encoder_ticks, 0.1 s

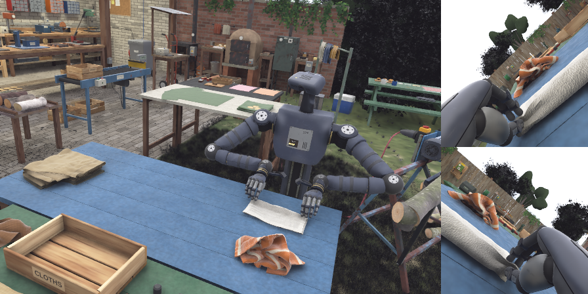R joints 44 43 -85 134 -32 -88 85, 482 -111 832, 67 -1 -74, 74 3 67, 6, tips 16 38 123, 22 59 126, 4 59 125, -13 59 122, -29 62 110. L joints 61 49 -100 132 -26 -81 92, 501 125 832, 67 0 -74, -73 17 -66, 4, tips 16 -39 123, 22 -59 126, 4 -59 125, -13 -59 122, -29 -62 111. Torso joints 589. Base. Camera 1796 179 1621, -87 -32 -38, -38 92 9
2547,2541,1078,3567,1687,1051,3020,6,16,38,123,22,59,126,4,59,125,-13,59,122,-29,62,110,2742,2604,907,3551,1751,1132,3091,4,16,-39,123,22,-59,126,4,-59,125,-13,-59,122,-29,-62,111,589,0,0,2048

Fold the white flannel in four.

2547,2541,1078,3567,1686,1051,3020,37,15,21,125,21,74,125,4,73,125,-12,69,122,-29,72,109,2742,2604,907,3551,1750,1132,3092,38,15,-19,124,20,-73,125,4,-71,126,-13,-71,122,-28,-70,110,589,0,0,2048
